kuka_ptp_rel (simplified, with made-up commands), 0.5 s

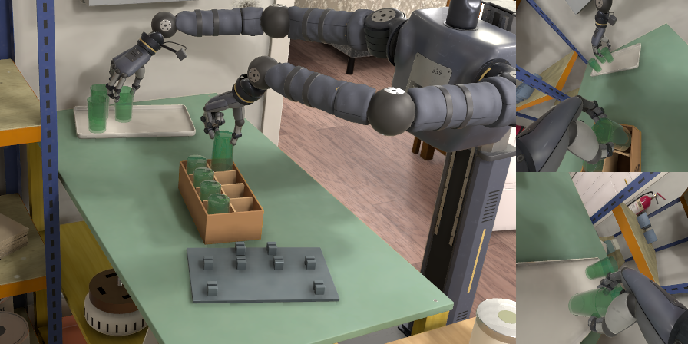R joints 68 67 -67 47 98 -47 -52, 606 -656 884, 10 -28 -95, 95 32 0, 48, tips 15 14 125, 24 77 126, 6 76 126, -10 40 66, -21 39 60. L joints 91 -2 -93 69 88 -50 7, 546 -197 952, -1 -1 -100, -41 91 -1, 40, tips 15 -18 124, 24 -74 125, 6 -73 125, -10 -43 56, -22 -42 51. Torso joints 651. Base. Camera 1432 1296 1771, -49 -74 -46, -85 51 9

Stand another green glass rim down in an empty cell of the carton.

R: PTP_REL {A1 4.81, A2 1.57, A3 0.42, A4 2.52, A5 -3.46, A6 -4.92, A7 3.06}
R: GRIP(30.7)
R: SET_thumb({thumb_x 1.0, thumb_y 20.6, thumb_z -4.0})
R: SET_index({index_x -0.7, index_y -7.6, index_z -1.9})
R: SET_middle({middle_x -0.3, middle_y -9.9, middle_z -2.9})
R: SET_ring({ring_x 0.1, ring_y 0.1, ring_z -3.0})
R: SET_little({little_x 0.6, little_y 0.5, little_z -4.1})
L: PTP_REL {A1 -7.09, A2 -0.17, A3 0.15, A4 -0.85, A5 -6.61, A6 2.20, A7 -0.21}
L: GRIP(25.5)
